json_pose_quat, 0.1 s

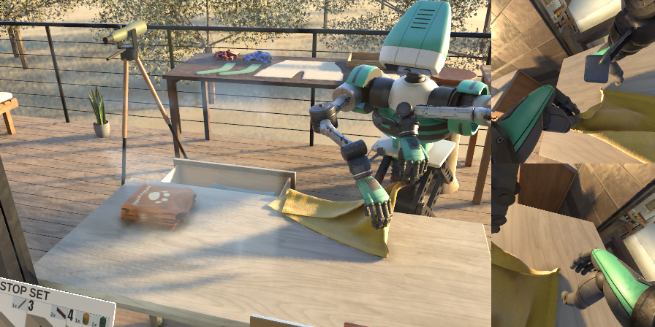R 586 121 926, -4 -3 -100, 34 94 -4, 50, tips 15 14 124, 21 79 126, 4 79 125, -13 80 122, -28 82 109. L 436 141 999, 7 -7 -100, -67 -75 0, 0, tips 14 -40 125, 21 -55 127, 3 -55 127, -12 -47 122, -27 -49 109. Base. Camera 1762 600 1733, -68 -58 -45, -63 77 -4
{"right": {"position": [0.586, 0.121, 0.926], "rotation": [0.015, -0.174, -0.984, 0.020], "gripper": 0.050, "thumb": [0.015, 0.014, 0.124], "index": [0.021, 0.079, 0.126], "middle": [0.004, 0.079, 0.125], "ring": [-0.013, 0.080, 0.122], "little": [-0.028, 0.082, 0.109]}, "left": {"position": [0.436, 0.141, 0.999], "rotation": [0.019, 0.933, -0.356, 0.043], "gripper": 0.000, "thumb": [0.014, -0.040, 0.125], "index": [0.021, -0.055, 0.127], "middle": [0.003, -0.055, 0.127], "ring": [-0.012, -0.047, 0.122], "little": [-0.027, -0.049, 0.109]}, "base": [0.000, 0.000, 0.000]}

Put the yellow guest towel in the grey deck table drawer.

{"right": {"position": [0.582, 0.136, 0.912], "rotation": [0.010, -0.153, -0.988, 0.024], "thumb": [0.015, 0.014, 0.125], "middle": [0.003, 0.079, 0.125], "ring": [-0.013, 0.079, 0.122], "little": [-0.027, 0.082, 0.109]}, "left": {"thumb": [0.020, -0.080, 0.102], "index": [0.019, -0.029, 0.115], "middle": [0.005, -0.041, 0.119]}}
